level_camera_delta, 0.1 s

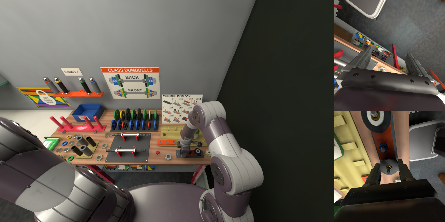R 114 746 355, 0 100 1, -1 1 -100, 47. L -402 638 141, 1 100 0, -91 0 -42, 94. Base. Camera 1541, 0 70 71, 100 0 0

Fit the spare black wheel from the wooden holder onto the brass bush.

R500503501500500500490 L500500500 B500500500
